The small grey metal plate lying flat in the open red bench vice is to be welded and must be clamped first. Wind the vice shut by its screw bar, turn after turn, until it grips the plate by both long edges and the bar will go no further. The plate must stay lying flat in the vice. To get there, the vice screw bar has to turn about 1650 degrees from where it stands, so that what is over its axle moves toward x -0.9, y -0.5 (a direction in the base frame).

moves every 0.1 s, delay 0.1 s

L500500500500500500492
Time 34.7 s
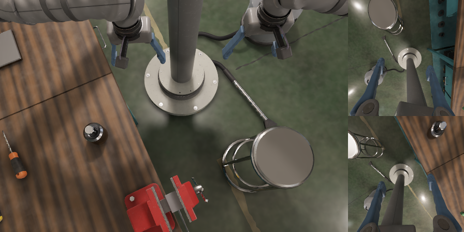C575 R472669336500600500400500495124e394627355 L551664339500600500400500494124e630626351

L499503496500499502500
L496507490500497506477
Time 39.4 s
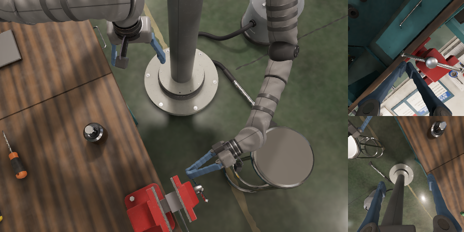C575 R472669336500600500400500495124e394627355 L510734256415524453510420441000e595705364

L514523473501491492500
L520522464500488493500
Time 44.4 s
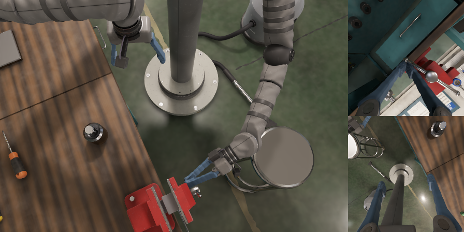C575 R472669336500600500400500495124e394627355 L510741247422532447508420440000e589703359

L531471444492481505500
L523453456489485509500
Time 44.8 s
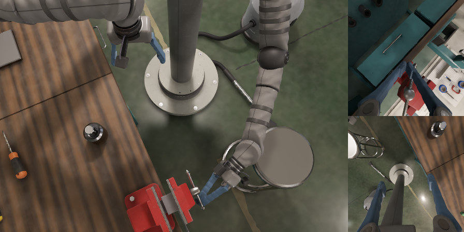C575 R472669336500600500400500495124e394627355 L520736230434526430522416449000e583702355

L495430504486501515500e495513513
L485437524487508514500
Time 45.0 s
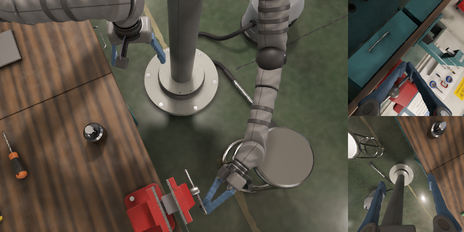C575 R472669336500600500400500495124e394627355 L522726226435515425530415457000e582702356

L478447538489513511500
L472465550493518508500
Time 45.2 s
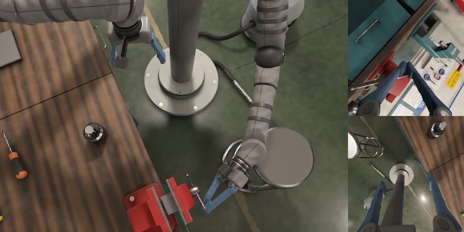C575 R472669336500600500400500495124e394627355 L520716229433504426536415462000e582705358

L469482557497520504500
L466507560503521499500
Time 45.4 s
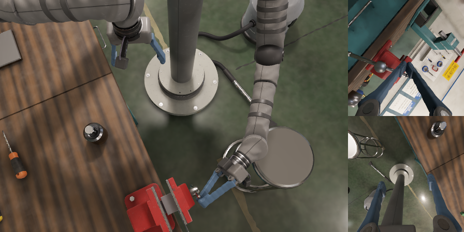C575 R472669336500600500400500495124e394628355 L517709236427497432537414464000e584707361

L468527557508520495500
L474546545511517490500
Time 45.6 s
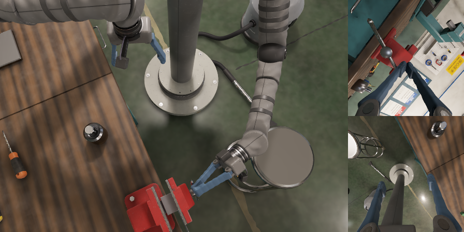C575 R472669336500600500400500495124e394628355 L512708245420497441533415460000e587708364

L482560532513512486500
L490568514514505484500
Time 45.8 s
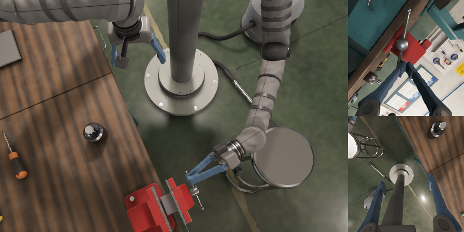C575 R472669336500600500400500495124e394627355 L508714253414503449525416453000e590708365

L499571496513498482500
L510564476509492483500
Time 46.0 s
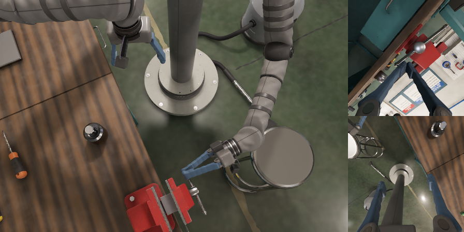C575 R472669336500600500400500495124e394627355 L505724256412514454515418445000e592707364

L519554462506487485500
L529536450502483489500
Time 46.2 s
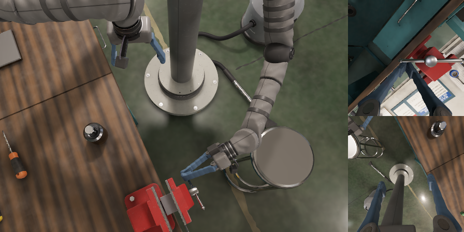C575 R472669336500600500400500495124e394627355 L505734254416525452509420441000e590705362

L535519445498480493500
L536493441494480499500
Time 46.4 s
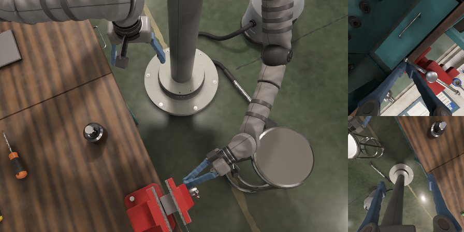C575 R472669336500600500400500495124e394627355 L508741247422532447508420440000e587704358

L532472444491481504500
L523453455489485509500
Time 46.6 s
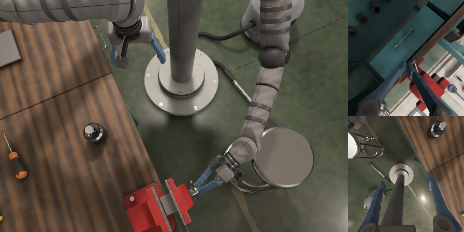C575 R472669336500600500400500495124e394627355 L515742237429532437513419443000e584702356

L518443467488489513500
L505432486487495515500
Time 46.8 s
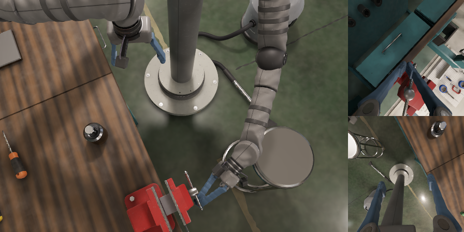C575 R472669336500600500400500495124e394627355 L519736229434526429521416450000e582701355

L495430505486501515500
L485438524487508514500
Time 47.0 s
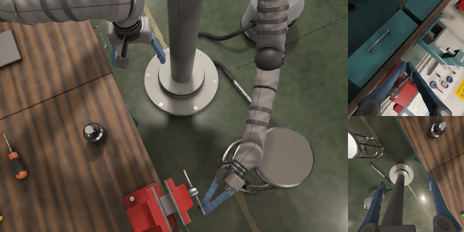C575 R472669336500600500400500495124e394627355 L521726226435515425530415457000e581702355

L478447538489513512500
L473464550493518508500e510514520
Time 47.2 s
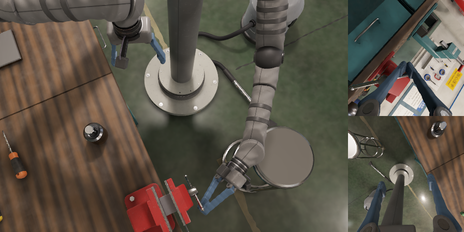C575 R472669336500600500400500495124e394627355 L519716228433505426536415462000e581704358

L469481558497520504500e514512518
L467506560503522499500
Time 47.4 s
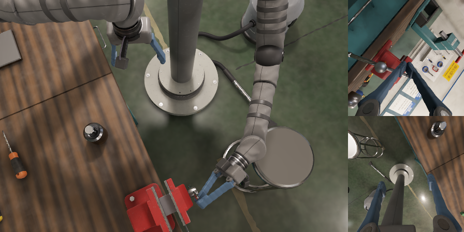C575 R472669336500600500400500495124e394627355 L516709235427497432537415464000e583707361

L468527556507520495500
L474547545511517490500
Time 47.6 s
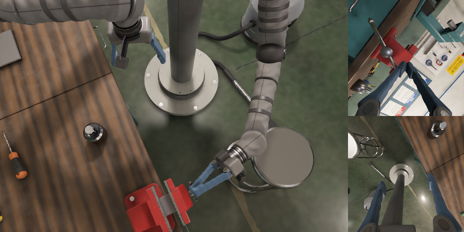C575 R472669336500600500400500495124e394627355 L511708244420497441533415460000e586708363

L481559532513512487500
L489567514514505484500
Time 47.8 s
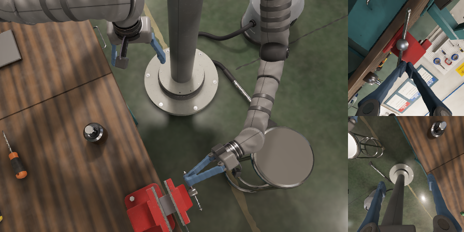C575 R472669336500600500400500495124e394627355 L506714252414503449525416453000e589708365

L499570496513498482500
L511564476509492483500
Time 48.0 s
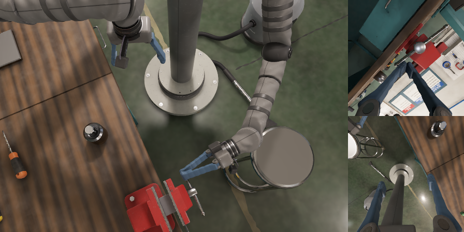C575 R472669336500600500400500495124e394627355 L503724256412514454516418445000e590707364

L520554462506487485500
L528535452501483490500
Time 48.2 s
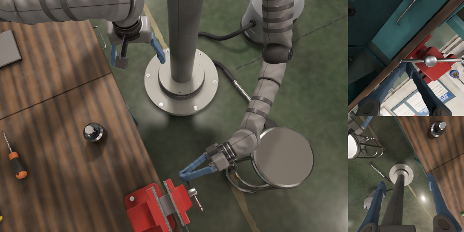C575 R472669336500600500400500495124e394627355 L504734253416525452509420441000e589705361

L532518449498482493500
L528505459497485497500
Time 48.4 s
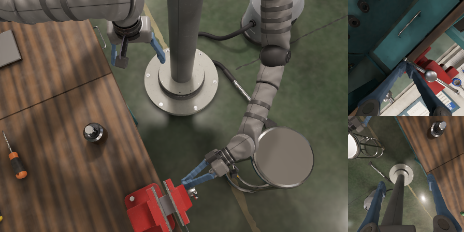C575 R472669336500600500400500495124e394627355 L507741246422531447509420440000e586703358

L517499476
L506499491
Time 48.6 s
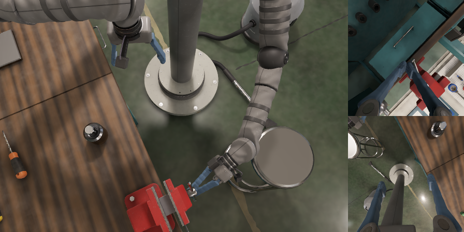C575 R472669336500600500400500495124e394627355 L513742238428532439512419443000e584702356

hold
hold
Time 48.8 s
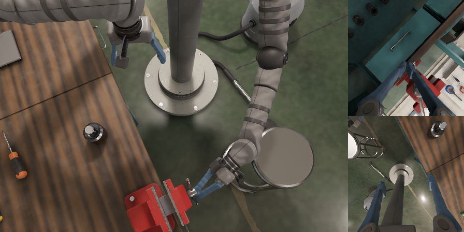C575 R472669336500600500400500495124e394627355 L514742236430532436514418444000e583702355

hold
hold
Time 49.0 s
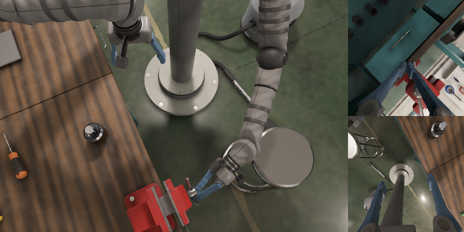C575 R472669336500600500400500495124e394627355 L514742236430532436514418444000e583702355

L506494488498496501500
L512486476496492502500
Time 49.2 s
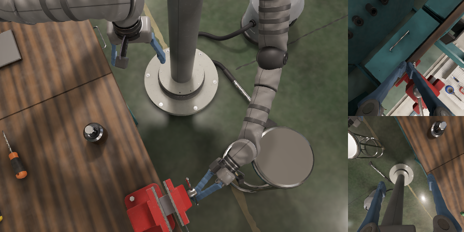C575 R472669336500600500400500495124e394627355 L514742236430532436514418444000e583702355

L516472468493490506500
L517460467491489509500
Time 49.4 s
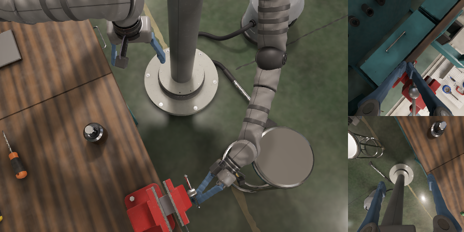C575 R472669336500600500400500495124e394627355 L515739232432529432518417447000e582702355

L511446476489492512500
L504438488488496514500
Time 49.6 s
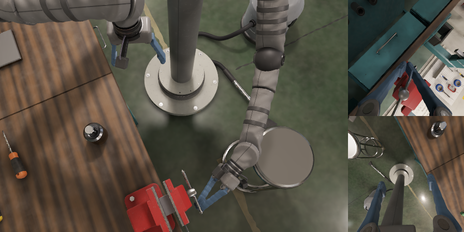C575 R472669336500600500400500495124e394627355 L519733227435522427525416453000e580701354

L495438504488502514500
L488442519488507513500
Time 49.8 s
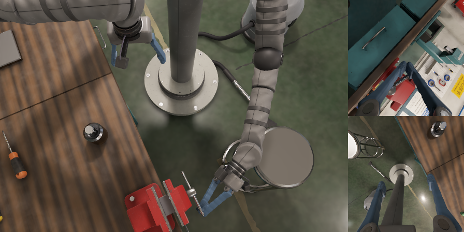C575 R472669336500600500400500495124e394627355 L519723225435512425532415459000e579702355

L481450532490511511500
L477461542492515508500
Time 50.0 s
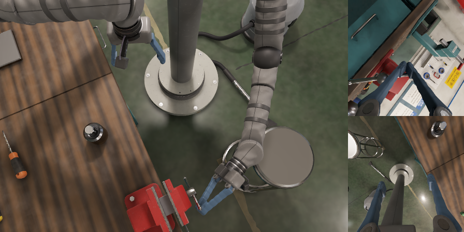C575 R472669336500600500400500495124e394627355 L517715228432503427536415463000e580704357

L474477550495518505500e512513518
L469495555500520502500
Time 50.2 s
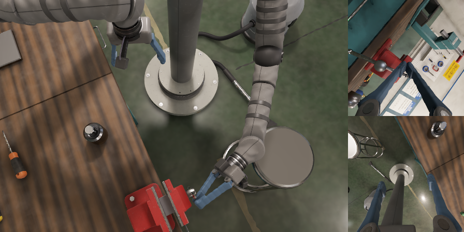C575 R472669336500600500400500495124e394627355 L514709235427497432537414464000e582706359

L469515554504519498500
L472530549508518494500
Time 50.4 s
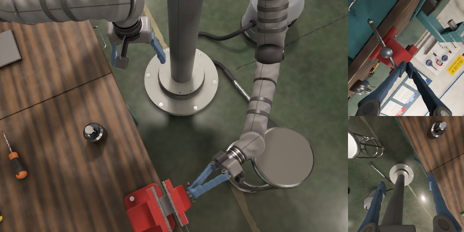C575 R472669336500600500400500495124e394627355 L509708243420497441533415460000e584708362

L478545538511514490500
L485554526513510487500
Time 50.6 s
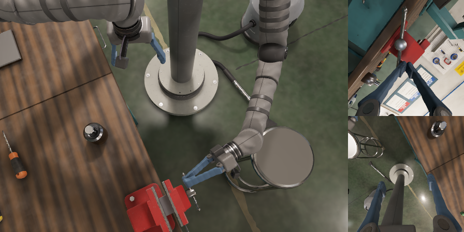C575 R472669336500600500400500495124e394627355 L505713251414502448526415454000e587708364

L492561510512503485500
L500561497511498485500
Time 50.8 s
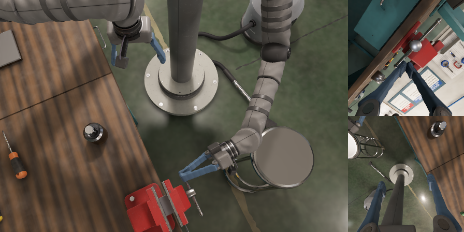C575 R472669336500600500400500495124e394627355 L502721255412511453517417447000e589707363

L503545492507497489500
hold
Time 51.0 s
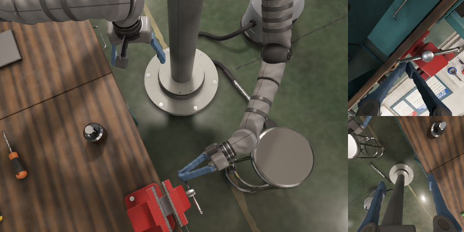C575 R472669336500600500400500495124e394627355 L502730254414521453511419442000e589706362

hold
hold
